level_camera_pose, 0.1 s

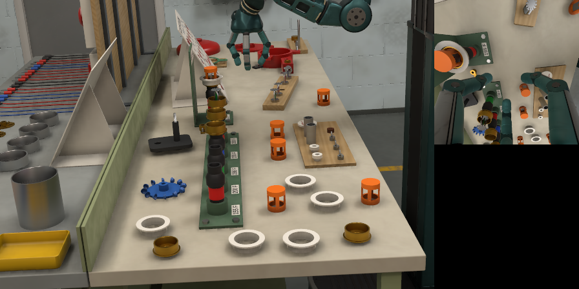R 63 474 1934, 0 100 -1, 80 0 -60, 60, tips 0 -38 152, 33 19 152, -33 19 152. Base. Camera 668, -2 35 94, 100 7 0
R516618733500600499580500440060t500500500i500500500m500500500 B500500500

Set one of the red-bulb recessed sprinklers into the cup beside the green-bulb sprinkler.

R521620747500600500573500432060
